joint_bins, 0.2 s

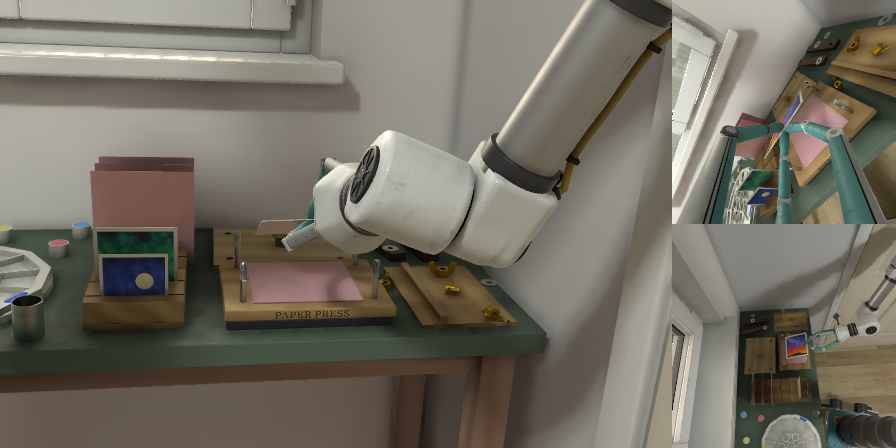R joints 1 84 -76 106 -94 -49 -22, 365 -341 124, 88 28 -38, -36 -11 -93, 0, tips 0 -6 199, 5 4 199, -5 4 199. Torso joints 484. Base. Camera -451 -380 380, 95 2 -30, 4 -100 5

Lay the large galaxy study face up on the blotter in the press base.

131 119 130 116 122 133 133 0 128 128 128 128 128 128 128 128 128 128 128 128 128
